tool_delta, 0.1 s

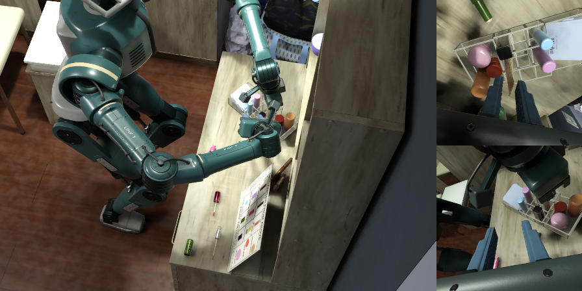R 114 1535 1017, -15 60 78, 98 21 2, 36. L 183 1615 1127, 16 98 15, -28 -10 95, 19. Base. Camera 1722, 1 86 52, 100 -1 0

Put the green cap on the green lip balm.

R479479473496482542498 L497501469500501474516 B500500500
